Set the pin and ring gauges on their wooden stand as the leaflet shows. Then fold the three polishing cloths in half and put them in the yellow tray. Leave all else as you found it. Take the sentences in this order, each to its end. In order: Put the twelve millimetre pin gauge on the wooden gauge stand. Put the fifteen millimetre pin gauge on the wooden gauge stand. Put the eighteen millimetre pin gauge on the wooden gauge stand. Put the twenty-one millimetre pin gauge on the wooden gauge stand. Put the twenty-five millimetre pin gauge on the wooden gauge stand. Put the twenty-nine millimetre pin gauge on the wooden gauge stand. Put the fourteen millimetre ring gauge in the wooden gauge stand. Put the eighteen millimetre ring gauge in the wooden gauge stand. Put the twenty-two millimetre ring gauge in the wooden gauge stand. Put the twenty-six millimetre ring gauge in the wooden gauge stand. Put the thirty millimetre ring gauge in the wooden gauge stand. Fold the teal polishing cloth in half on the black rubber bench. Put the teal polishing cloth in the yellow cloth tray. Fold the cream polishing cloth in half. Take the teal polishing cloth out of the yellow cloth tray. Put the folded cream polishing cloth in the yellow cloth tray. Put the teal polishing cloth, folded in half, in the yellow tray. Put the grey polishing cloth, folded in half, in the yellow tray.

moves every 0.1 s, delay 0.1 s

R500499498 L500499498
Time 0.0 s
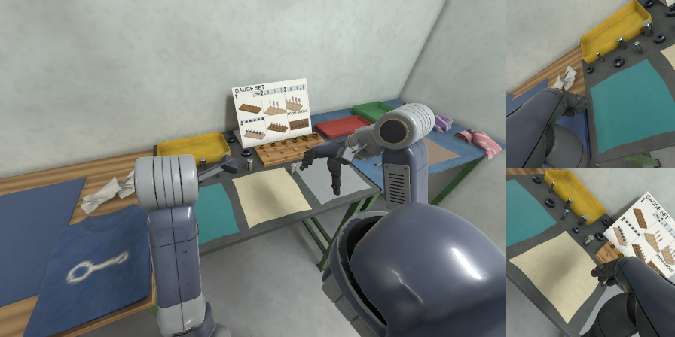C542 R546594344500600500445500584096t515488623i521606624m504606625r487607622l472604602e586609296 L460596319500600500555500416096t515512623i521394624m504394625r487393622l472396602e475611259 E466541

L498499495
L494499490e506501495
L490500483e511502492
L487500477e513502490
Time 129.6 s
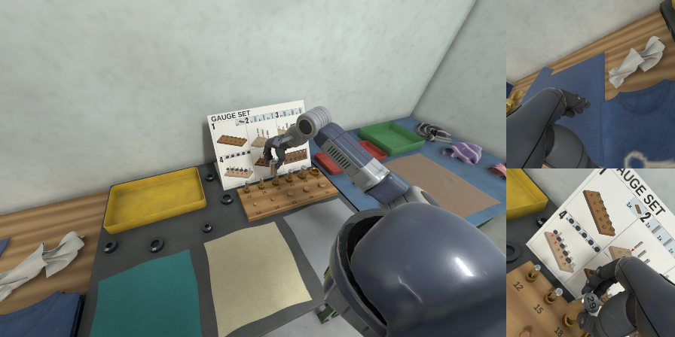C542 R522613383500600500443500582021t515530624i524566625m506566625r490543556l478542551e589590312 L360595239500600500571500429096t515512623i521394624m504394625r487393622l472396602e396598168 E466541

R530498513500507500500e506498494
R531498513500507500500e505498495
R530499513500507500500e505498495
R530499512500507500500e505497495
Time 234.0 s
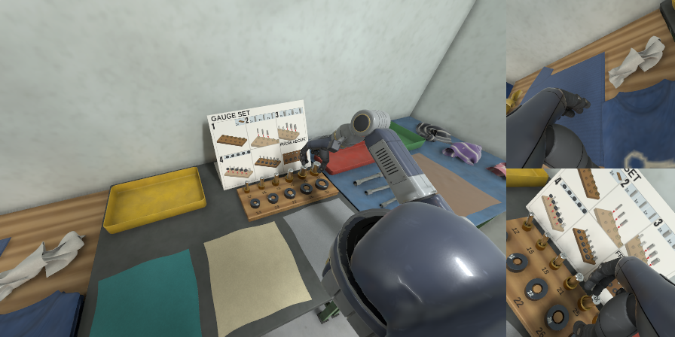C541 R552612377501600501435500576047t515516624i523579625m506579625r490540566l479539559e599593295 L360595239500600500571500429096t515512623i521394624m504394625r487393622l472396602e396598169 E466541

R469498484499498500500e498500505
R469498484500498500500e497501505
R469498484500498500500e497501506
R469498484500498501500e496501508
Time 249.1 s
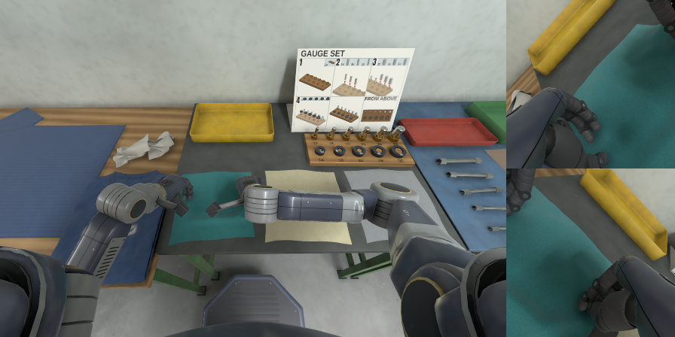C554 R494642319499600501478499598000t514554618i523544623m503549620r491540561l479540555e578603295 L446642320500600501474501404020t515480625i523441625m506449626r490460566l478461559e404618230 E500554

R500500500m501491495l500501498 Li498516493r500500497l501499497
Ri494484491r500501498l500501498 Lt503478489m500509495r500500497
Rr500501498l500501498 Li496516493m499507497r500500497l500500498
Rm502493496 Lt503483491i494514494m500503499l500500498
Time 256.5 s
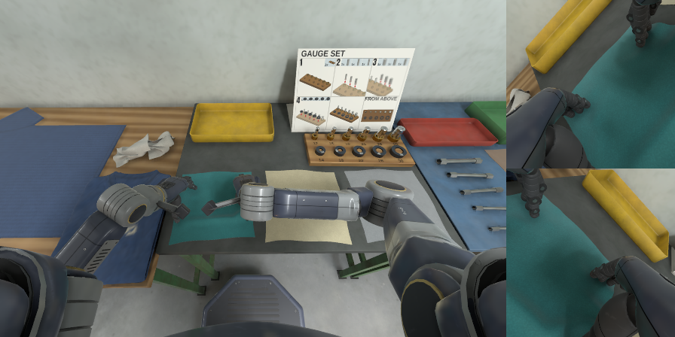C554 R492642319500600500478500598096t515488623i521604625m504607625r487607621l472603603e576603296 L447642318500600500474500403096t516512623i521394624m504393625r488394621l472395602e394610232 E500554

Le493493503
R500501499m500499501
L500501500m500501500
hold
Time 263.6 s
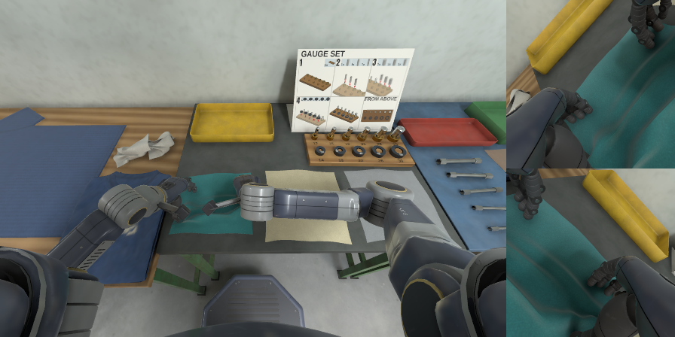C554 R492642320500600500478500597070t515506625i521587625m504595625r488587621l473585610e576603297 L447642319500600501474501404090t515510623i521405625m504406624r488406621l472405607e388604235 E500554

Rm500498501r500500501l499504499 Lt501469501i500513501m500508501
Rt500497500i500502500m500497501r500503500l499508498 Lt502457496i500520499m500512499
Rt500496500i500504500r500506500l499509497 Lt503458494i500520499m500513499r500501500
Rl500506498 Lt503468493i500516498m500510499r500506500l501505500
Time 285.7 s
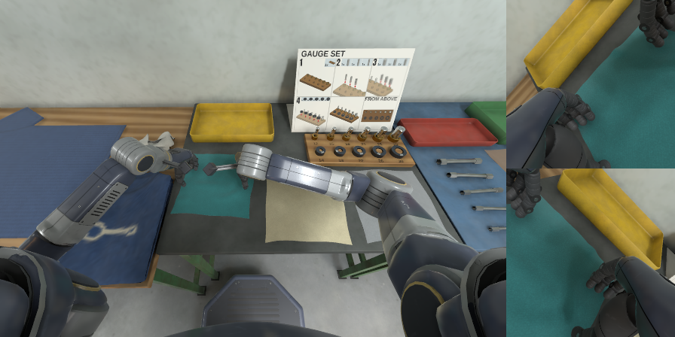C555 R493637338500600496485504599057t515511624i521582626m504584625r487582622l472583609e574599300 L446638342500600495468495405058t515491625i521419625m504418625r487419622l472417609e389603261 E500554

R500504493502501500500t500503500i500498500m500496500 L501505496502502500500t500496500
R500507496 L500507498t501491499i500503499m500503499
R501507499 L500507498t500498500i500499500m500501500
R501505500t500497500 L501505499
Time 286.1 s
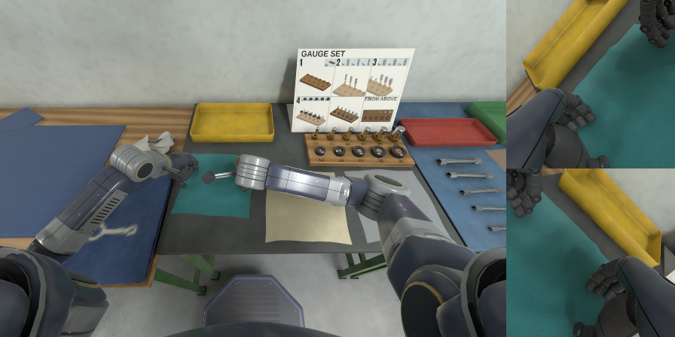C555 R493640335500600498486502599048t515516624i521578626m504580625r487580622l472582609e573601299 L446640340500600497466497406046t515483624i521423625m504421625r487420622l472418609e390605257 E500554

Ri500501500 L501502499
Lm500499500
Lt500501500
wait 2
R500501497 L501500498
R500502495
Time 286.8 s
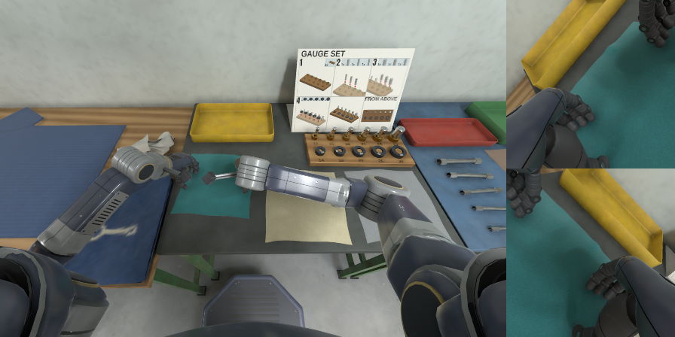C555 R493641336500600498486502599050t515514624i521579626m504580625r487580622l472582609e573602298 L446641340500600497466497406050t515486624i521421625m504420625r487420622l472418609e390605257 E500554

R500502496 L501500498
R500502498
R500502499 L500501499
R501502499 L500502499
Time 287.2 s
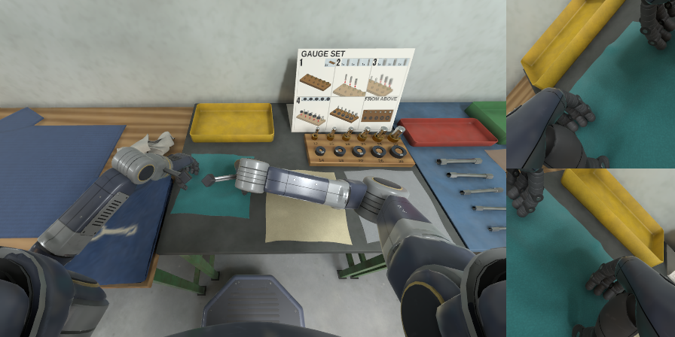C555 R492642335500600498486502599050t515514624i521579626m504580625r487580622l472582609e573603298 L447641340500600497466497406050t515486624i521421625m504420625r487420622l472418609e390606256 E500554

R501502499 L501502499e499499500
R501503499 L501503499e499499500
L500504499500500500500e499500500
R501504499 Li501499500
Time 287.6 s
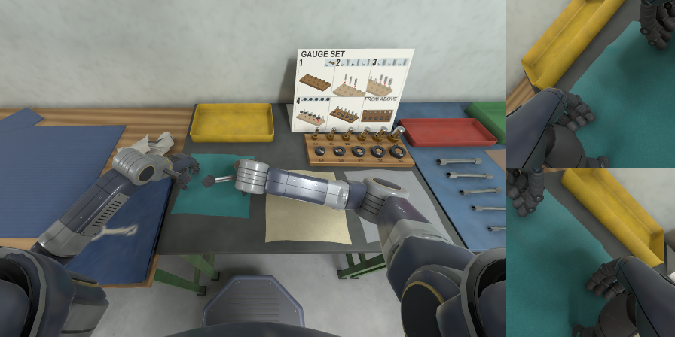C554 R492642335500600499486501599050t515514624i521579625m504579625r487580622l472582609e573603298 L446642340500600498466498406050t515486624i521421625m504420625r487420622l472418609e390606256 E500554

L500504499m500500501
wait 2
R501504499
hold
Rm500501501
Li500499501
Ri500501500
Rt500504500i500496500m500497501r500496500l500496500 Lt500496500i500503501m500504501r500504500l500505500
Rt501506500i500497500m500499500r500494500l500494500 Lt500494499i500503499m500501500r500506500l500507500
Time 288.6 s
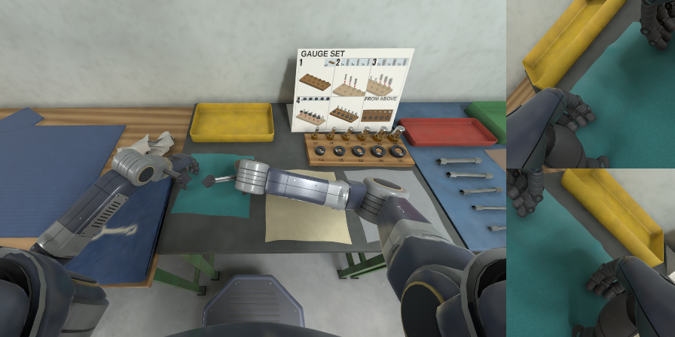C554 R492642335500600500486500599050t515514624i521579625m504579625r487580622l472582609e573603298 L446642340500600499466499406050t515486624i521422626m504421625r487420622l472418609e390605256 E500554

Rt501516498i500492499m500496500r500494500 Lt501484497i500508498m500504499r500506500
Rt502524495i499487498m500493499r500495500l501496500 Lt500498500i500503500m500501500
Rt502524494i499485498m500492499r500496500l501496500 Lt500492499i500507500m500504500r500503500l500503500
Rt501512497m500492499r500495500l500495500 Lt499506502i500500501m500502501r500498500l500498500
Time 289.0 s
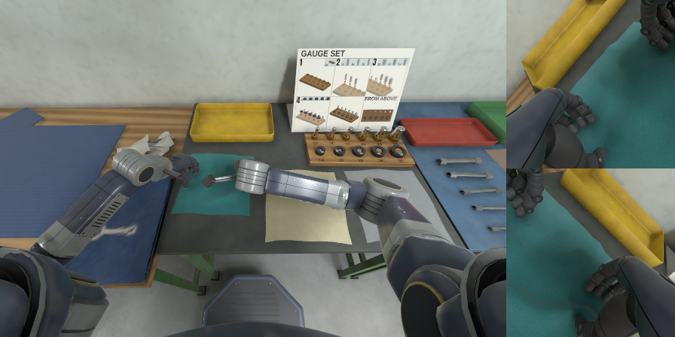C554 R492642335500600500486500599031t516529623i521573625m504577625r487573622l472576609e573603298 L446642340500600499466499406036t516475623i521425625m504423624r487427622l472424609e390605256 E500554

Rt499499501i500497500m500492500r500494500l500494500 Lt500497500i500503500m500501500r500501500l500502500
Rt499492503r500494500l500494500 Lt501491498i500507499m500504499r500502500l500502500
Rt499492503i500502501 Lt501485496i500509498m500505499
Rt499493502i500503501r500499500l500499500 Lt502480494i500514497m500507499r500503500l500502500
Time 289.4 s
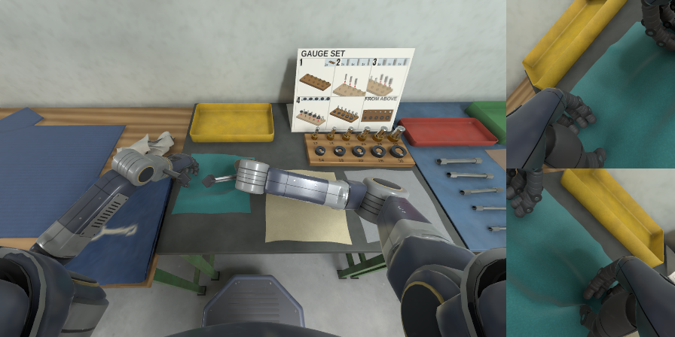C554 R492642335500600500486500599016t516538621i520563624m504574625r487567622l472569609e573603298 L446642340501600499466499406034t515473624i521425625m504424625r487428622l472426609e390605255 E500554

Rt499493502i501502501m500501500r500501500l500501500 Lt501484495i500515497m500506499l500502500
Rt500503500i500499500m500498500r500501500l500501500 Lt501489497i500514498m500505500r500503500l500503500
Rt501514496i500493498m500496499 Lt500494499i500508499m500507500r500504500l500504500
Rt502522492i500489497m500493499 Lt500496499m500507499r500504500l500504500
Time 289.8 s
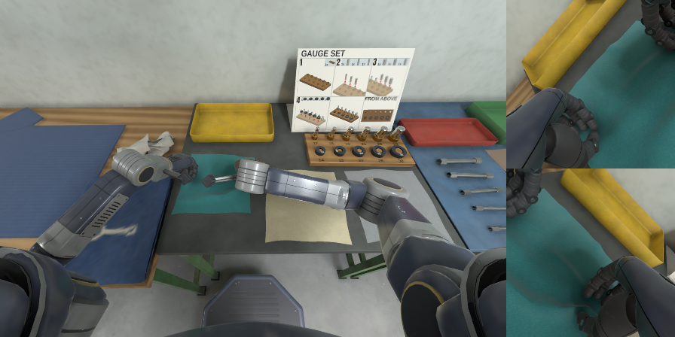C555 R492642335500600499486501599024t515531623i521566625m504574625r487566622l472568609e573603298 L446642340500600499466499406004t517453618i521440623m504428624r487431622l472429609e390605255 E500554

Rm500492499r500499500l500499500 Lt498514506i500494502m500499501
Rt501509497i500495499r500498500l500498500 Lt498520506m500504501r500500499l501500500
Rt501505499 Li500494502m500504502r500499500
R500499499500500500500t501505498i500494498m500494499r500498500l500498500 L500500499500500500500i500495502m500506502r500499500
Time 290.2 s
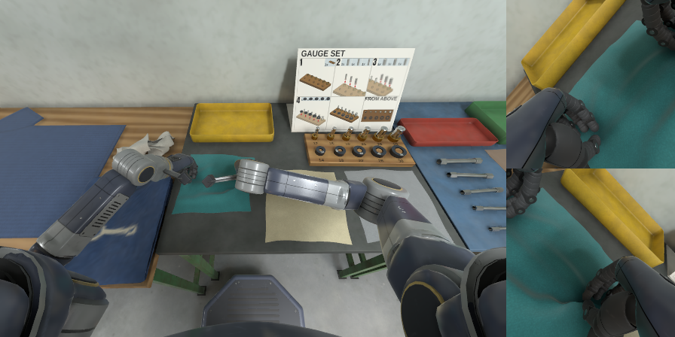C555 R492642335500600499486501599004t516547618i521560623m504570624r487565622l472567609e573603298 L446642340500600499466499406014t515463622i521438624m504430624r487435622l472433609e390605256 E500554

Rt501506498i500492498r500498500l500498500 Li500498501m500506501
Rm500496500r500498500l500497500
Rt501507497r500498500 L500502498i500501500m500505500
Rt501508497i499491497m500498500r500497500l500498500 Lm500505499
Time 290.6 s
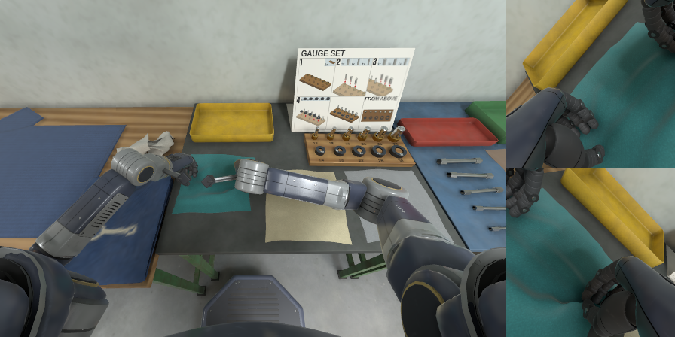C555 R492642335500600499486501599000t516547619i521560624m504564623r487562622l472564609e573603298 L446641340500600500466500406023t515472624i521434626m504433626r487434622l473432609e390605255 E500554

Rt500503499i499493498m500499500l500498500
Rt500498502i499495499m500501501
Rt500501500i499493498m500500501r500499500 Lm500503499
R501498500t502510496i499490497m500497500r500499500l500499500 L500500498
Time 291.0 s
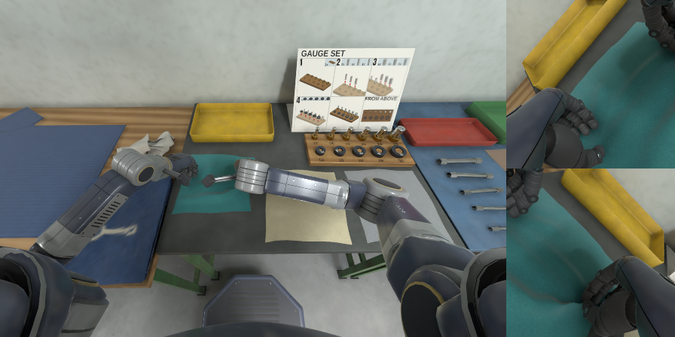C555 R492642335500600499486501599000t516546620i521558624m504564624r487560622l472562609e573603298 L447642340500600499466500406022t515472624i521434626m504435626r487434622l473432609e390605255 E500554

R501496499t502513494i500490497m500496499r500498500l500498500 L500498498t500506500i500494499m500497499r500495500l500494500
R501495499t502512495m500496499 L500497499t500514501i500485500m500486500r500488500l500488500
R501493499i500490496m500497499r500498500l500498500 L501496500t500521501i500478500m500481501r500481500l500479500
R500492499t502510495i499489496 Lt500523500i500477500m500478501r500477500l500479498
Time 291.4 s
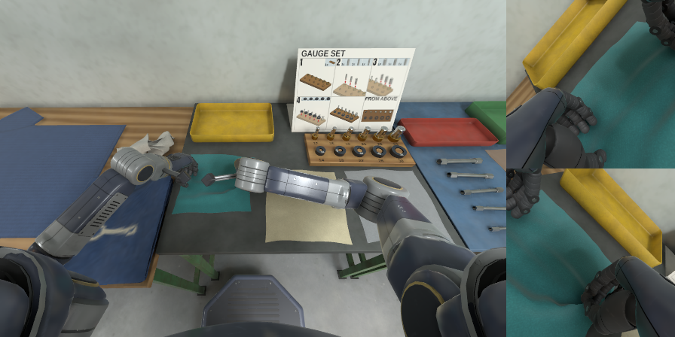C555 R492640335500600499486501599000t515550619i521556625m504560623r487558622l472560609e573602298 L446641340500600499466499406040t515481625i521424626m504428625r487425622l473423609e390605256 E500554

R500491499t502510496m500498500r500498500l501498500 L501499499m500481500
R501491499t500487505i499502501m500503502r500499500 Ll500494498
R501494499t500492505i500497501m500499502r500495500l500495500 Li500499500
Rm500498501r500495500l500495500
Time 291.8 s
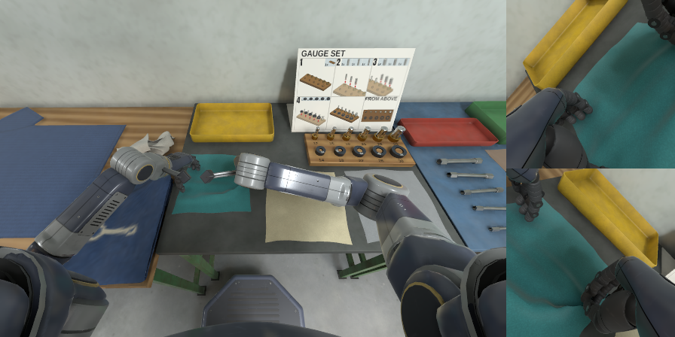C555 R492637335500600499486501599000t515546622i521557625m504560624r487556622l473558609e573601299 L446641340500600499466499406079t515500624i521405625m504406626r487406622l473405607e389605256 E500554

Rt500500502i500495500m500496501
Rt501494501i500501500m499500500r500506500l500504500
R501500499499500500500t501485500i500516501m500510500r500514500l500514500
R501501498497500501500t500477499i500520500m500517499r500524500l500522500
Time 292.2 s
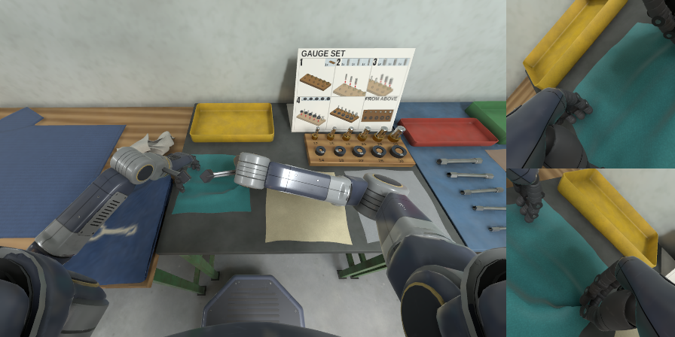C555 R492637335500600499486501599002t515539625i521555626m504558625r487555622l472556609e573601299 L446641340500600499466499406080t515501624i521406626m504406626r487406622l472404607e389605256 E500554

R501502498495500501500t500473499i499522499m500521500r500525500l501521501
R501503498494500501500t500473500i500526499m500522501r500526500l500523499
R501503498494500501500t500479500i500522499m500520500r500519500l500521497
R501503498496500501500m500514500r500512499
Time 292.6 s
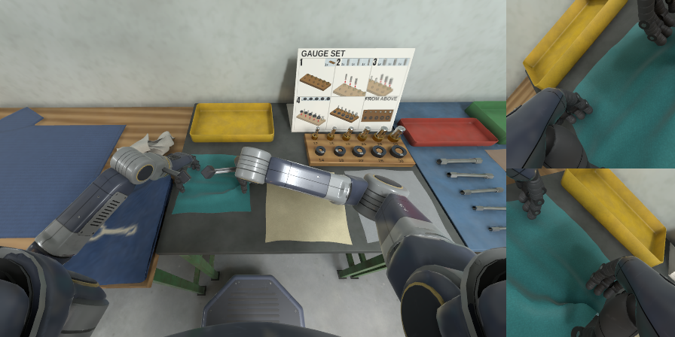C555 R492638334499600491486509599062t515508625i521586626m504584626r487587622l472585610e573602299 L446641340500600499466499406080t515501624i521406626m504406626r487406622l472404607e389605256 E500554

R501502498498500500500
R501503498i500501500
R501504499
R501505499
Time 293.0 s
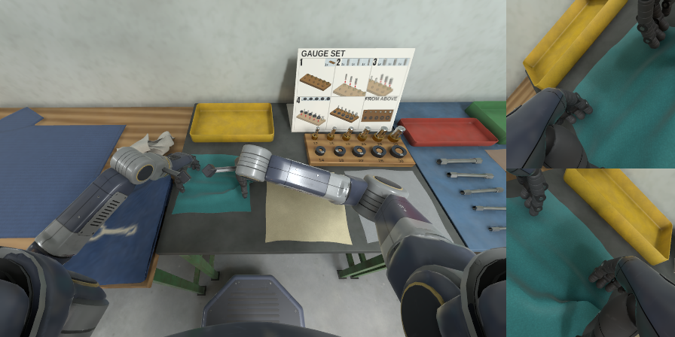C555 R492639334499599488486512598080t515499624i521594625m504594626r487595621l472596607e573602299 L446641340500600499466499406080t515501624i521406626m504406626r487406622l472404607e389605256 E500554

R501504499
R501503499
R501502500
R501502502
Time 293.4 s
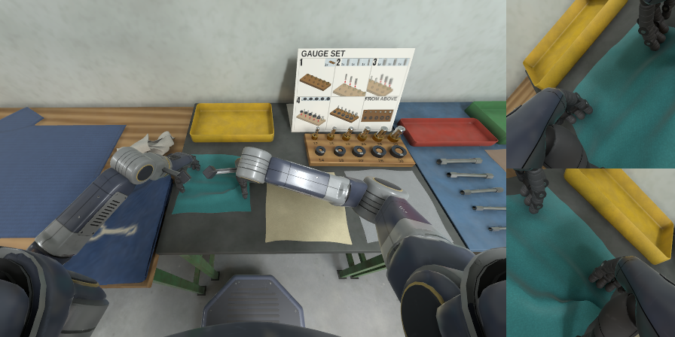C554 R492641334499599489486511598080t515499624i521594625m504594625r487595621l472596607e573603298 L446641340500600499466499406080t515501624i521406626m504406626r487406622l472404607e389605256 E500554

R501502504m500501500
R501501505m500503500
R501501506m500505500
R501501506m500506501
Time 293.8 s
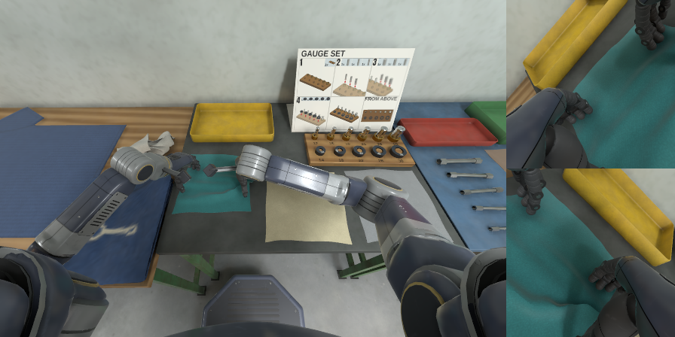C554 R492641336499599489486511598078t515499624i521594625m504590625r487595621l472596607e573603298 L446641340500600499466499406080t515501624i521406626m504406626r487406622l472404607e390605256 E500554

R501501506m500507501
R501501507m500508501
R501501507m500509501
R501501507m499510500
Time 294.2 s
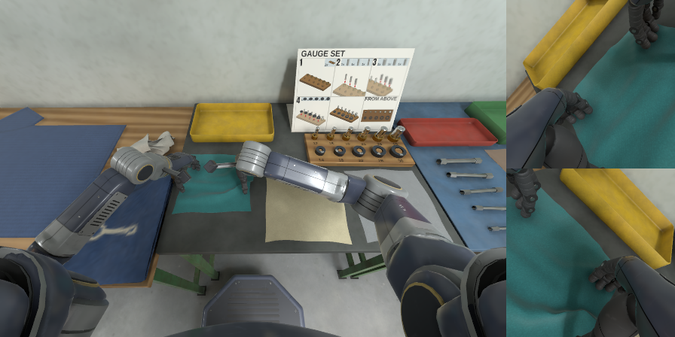C554 R492641339499599489486511598078t515499624i521594625m504590625r487595621l472596607e572602299 L446641340500600499466499406080t515501624i521406626m504406626r487406622l472404607e389605256 E500554

R501501506m499511500
R501501504m499511500
Rm500510500
R502501501
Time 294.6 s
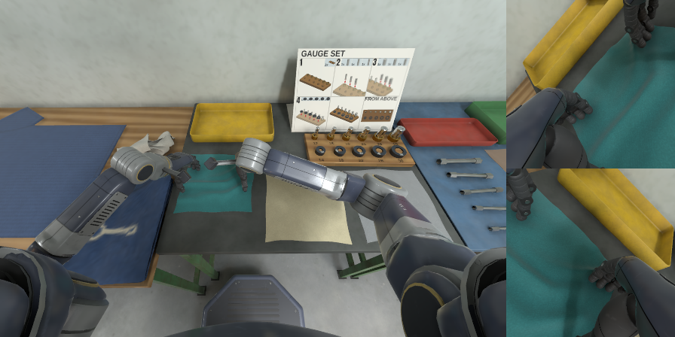C554 R492641341499599489486511598080t515499624i521594625m504593625r487595621l472596607e572602299 L446641340500600499466499406080t515501624i521406626m504406626r487406622l472404607e390605256 E500554

Rm500509500
R501502501m500508501
Re501497502
hold
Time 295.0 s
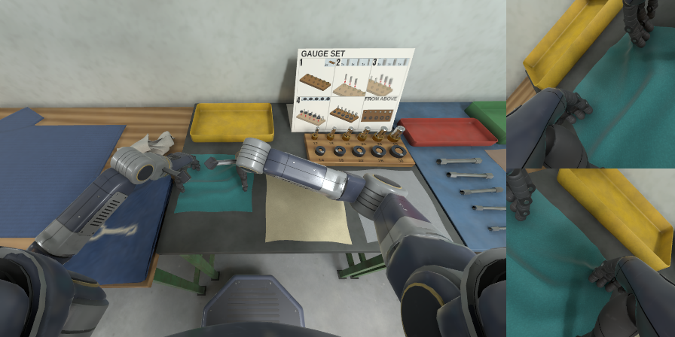C554 R492641341499599489486511598080t515499624i521594625m504595625r487595621l472596607e572602300 L446641340500600499466499406080t515501624i521406626m504406626r487406622l472404607e389605256 E500554

hold
hold
R501502500500500500500
R501503500501500500500
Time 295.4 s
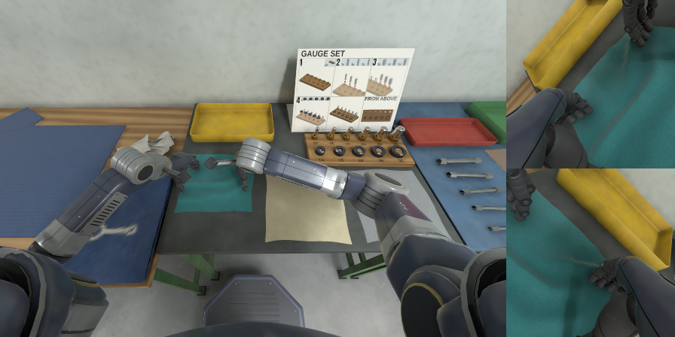C554 R492640341499599489486510598080t515499624i521594625m504594626r487595621l472596607e572601300 L446641340500600499466499406080t515501624i521406626m504406626r487406622l472404607e389605257 E500554

R501503499502500500500 L500501500501500500500
R501504499503500500500 L500502500
R501504499503500500500 L501502499
R501504499503500500500 L501502499501500500500
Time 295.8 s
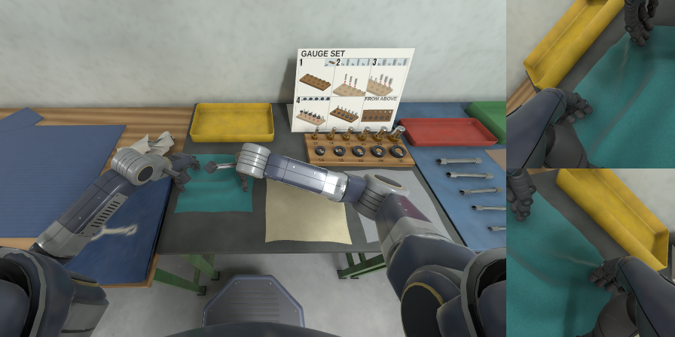C554 R492641341499600494486506599081t515499624i521594625m504595626r487595621l472596607e572601300 L446641341500600499466500406080t515501624i521406626m504406626r487406622l472404607e390605256 E500554

R501504499503500499500m500507499 L501502500
R501504499503500499500 L500502500
R501504500503500500500 L500502500
R501503500502500500500m499505500 L500503500500500501500
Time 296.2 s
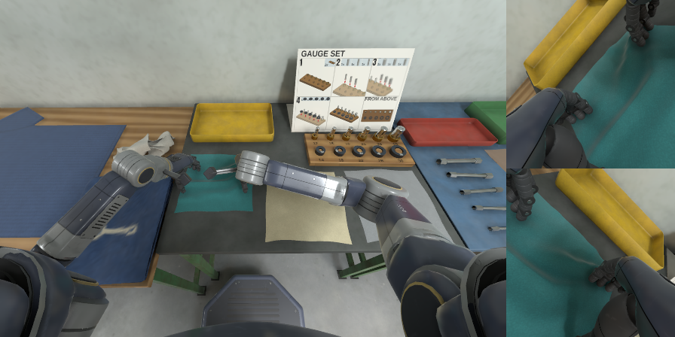C554 R492642341500600500486500599081t515499624i521594625m504597625r487595621l472596607e573602299 L446642341501600501466501406080t515501624i521406626m504406625r487406622l472404607e390606255 E500554

Lm500499500
Rm499501500 L500502499500500500500
Rm500499500 Lm500498500
Rm500498500
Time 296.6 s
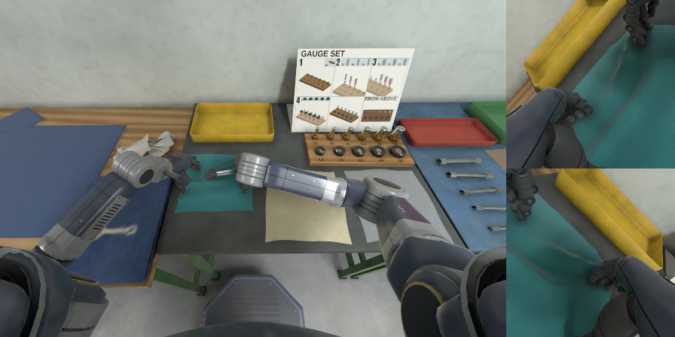C554 R492642341500600501486499599083t515499624i521594625m504600625r487595621l472596607e573603298 L446642341500600502466502406080t515501624i521406626m504406625r487406622l472404607e390606255 E500554

Rt500503500i500497500m500497500r500498500l500498501 Lt500497500i500502500m500501500r500502500l500502501
Rm500495500 Lt500490501i500504500m500503500r500506500l500506502
Ri500498500m500494500 Lt501480501i500509501m500505501
Lt501475500i500511501m500507500r500504500
Rt500507501i500496501m500498501r500495500l500496501 Lt501480500i500507500r500502500l500501501
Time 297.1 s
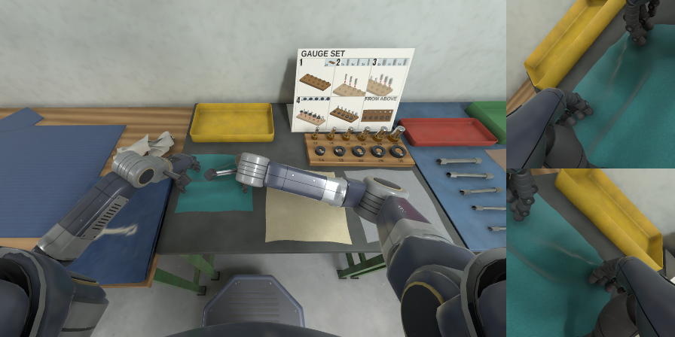C554 R492642341500600501486499599081t515499624i521592625m504597624r487593621l472594608e573603298 L446642341500600501466501406075t515499624i521410626m504407625r487411622l472409608e390606255 E500554

Rt500516501i500491501m500496501 L501503501t501488500i500502500r500503500l500502501
Rt501524500i500488500m500494501 Lt501493499i500501499m500503500r500505500l500503500
Rt501528498i499487499m500493500 Lt501496499i500499499m500501500r500502500l500501500
Rt502526497i500488499m500492500r500497500l500498501 Lt500502500i500496500m500498501r500498500l500498499
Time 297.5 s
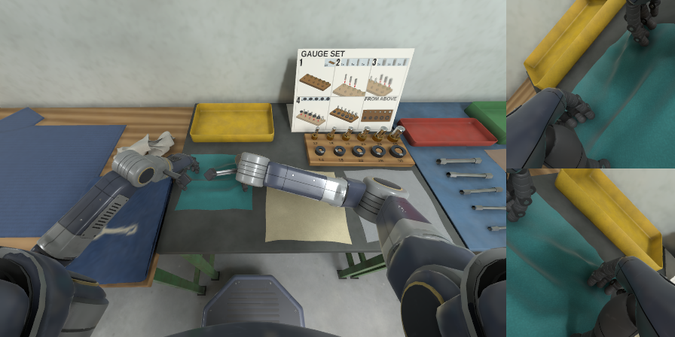C554 R492642341500600501486499599069t515506625i521585626m504594625r487588621l472590609e573603299 L446642341500600501466501406059t515489625i521417626m504414625r487414622l472412609e390606256 E500554

Rt501517497i500492499m500491499r500492500l500492501 Lt500506500i500494500m500496500r500495500l500496499
Rt500507499i500494500m500490500r500488500l500488500 Lt500506500
Rt499498501i500496500m500491500r500488500l500488500 Lt501506500m500495500
Rt499496501r500492500 Lr500499500
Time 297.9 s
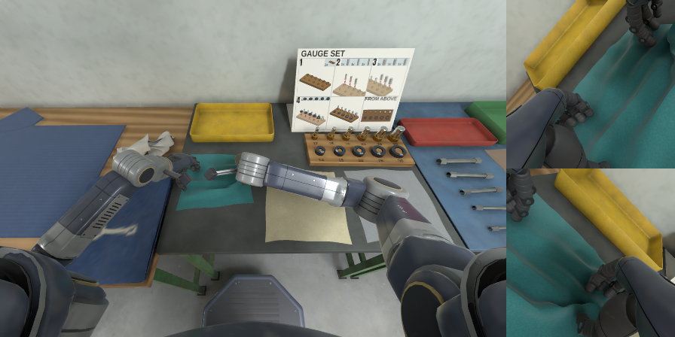C554 R492642341500600501486499599036t516529622i521573625m504586625r487581621l472581610e573603298 L446642341500600501466501406066t515493624i521411626m504412625r487411622l472409608e390606255 E500554

Rt500496501m500493500r500495500l500496500 Lt501505500
Rm500494500r500496500l500497500 Lt501506500
Rt500495501i500501500m500496500r500499501l500499500 Lt501497500i500502500m500501500r500505500l500505501
Rt499489501i500507500m500501500r500506501l501504501 Lt501487499i500507500m500504500
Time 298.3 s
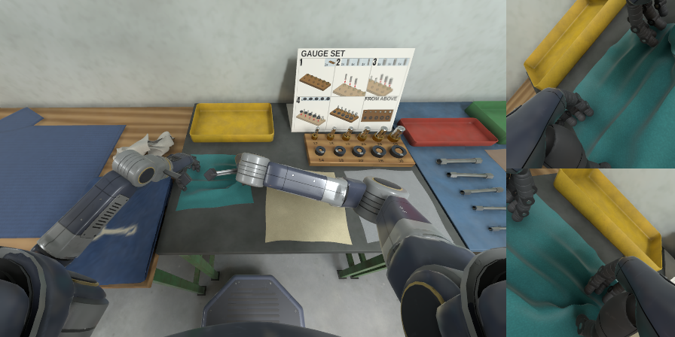C555 R492642341500600502486498599034t516527623i521571625m504581625r487572621l472574609e573603298 L446642341500600501466501406068t515493625i521411625m504410625r487410622l472409608e390606255 E500554

Rt499483501i500513500m500505500r500514500l501513500 Lt502476498i500512500m500507500
Rt499481501i500514500m500506500r500513500l501514499 Lt502474497i500512500m500509500r500503500l500502500
Rt500482501m500505500r500510499l500509499 Lt501482498m500509500r500505500l500505500
Rt500483500r500504500l500504499 Li500506499m500508499r500510500l500509500
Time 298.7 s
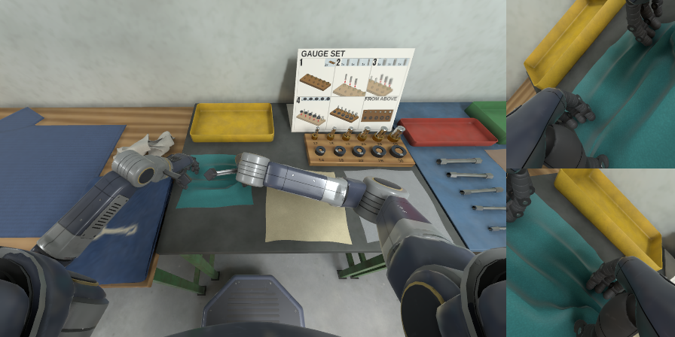C554 R493642341500600501486499599051t515518624i521583625m504585625r487583622l473585610e573603298 L446642341500600501466501406046t515479624i521421626m504415625r487416622l472414609e390606255 E500554

Rt500484500 Lt499501500i500506499m500508499r500511500l500510500
Rt500485499l500501500 Lt499503501i500504500m500506500r500509500l500508500
Rt500487499 Lt500504501i500503500
Rm500499500 Lt500505501r500503500l500503500
